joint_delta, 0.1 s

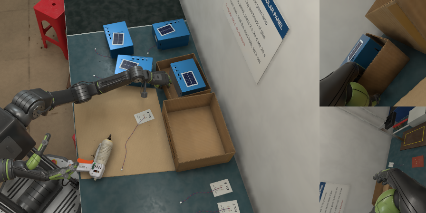R joints 96 13 -48 125 -133 85 -9, 365 117 1235, 19 98 10, 90 -13 -41, 96, tips 15 -12 123, 21 106 124, 4 106 126, -13 107 122, -28 103 103. L joints 0 45 46 78 25 -62 -7, 344 766 749, 2 29 -96, -76 -62 -20, 12, tips 15 -33 124, 21 -60 125, 4 -60 125, -13 -60 121, -28 -62 109. Torso joints 285. Camera 756 -16 2083, -24 44 -87, 84 54 4

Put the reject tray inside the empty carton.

Rt500500500i500500500m500500500r500500500l500501499 L500500500500500500500491t500495500i500505500m500505500r500505500l500505500
